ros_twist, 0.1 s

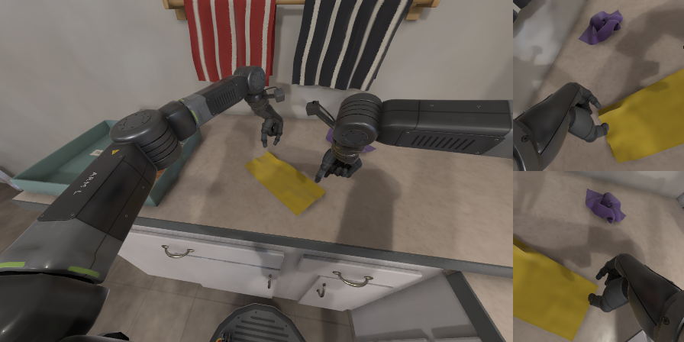R 465 -132 71, -8 27 -96, 71 -66 -24, 19, tips 15 23 124, 15 71 126, 6 43 74, -10 40 66, -22 39 59. L 613 34 70, -28 6 -96, -72 65 25, 21, tips 15 -22 124, 15 -72 125, 6 -43 74, -10 -41 66, -22 -39 60. Base. Head 8 42. Camera 94 10 429, 71 10 -70, 14 -99 -1

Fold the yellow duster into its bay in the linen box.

right_twist: {linear: {x: 0.019, y: -0.004, z: 0.026}, angular: {x: -0.03, y: -0.19, z: 0.42}}
right_gripper: {position: 0.024}
right_thumb: {thumb_x: 0.000, thumb_y: -0.040, thumb_z: 0.000}
right_index: {index_x: 0.000, index_y: 0.036, index_z: 0.000}
right_middle: {middle_x: 0.000, middle_y: 0.000, middle_z: 0.000}
right_ring: {ring_x: 0.000, ring_y: 0.000, ring_z: 0.000}
right_little: {little_x: 0.000, little_y: 0.000, little_z: 0.000}
left_twist: {linear: {x: -0.064, y: 0.053, z: 0.022}, angular: {x: -0.18, y: -0.07, z: 0.47}}
left_gripper: {position: 0.025}
left_thumb: {thumb_x: -0.001, thumb_y: 0.030, thumb_z: 0.000}
left_index: {index_x: -0.009, index_y: -0.020, index_z: 0.000}
left_middle: {middle_x: 0.000, middle_y: 0.000, middle_z: 0.000}
left_ring: {ring_x: 0.000, ring_y: 0.000, ring_z: 0.000}
left_little: {little_x: 0.000, little_y: 0.000, little_z: 0.000}
cmd_vel: {linear: {x: 0.000, y: 0.000}, angular: {z: 0.00}}
head: {pan: 0.00, tilt: 0.00}
